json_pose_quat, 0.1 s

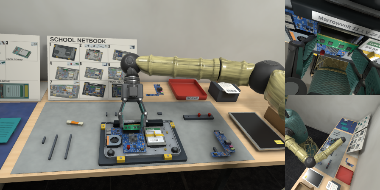R 662 -19 68, -66 16 -74, -23 -97 0, 67. Camera 135 186 540, 78 -35 -52, -36 -93 8
{"arm": {"position": [0.662, -0.019, 0.068], "rotation": [0.042, -0.926, 0.109, 0.360], "gripper": 0.067}}

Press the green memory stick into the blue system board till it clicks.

{"arm": {"position": [0.662, -0.018, 0.066], "rotation": [0.041, -0.926, 0.109, 0.359], "gripper": 0.063}}
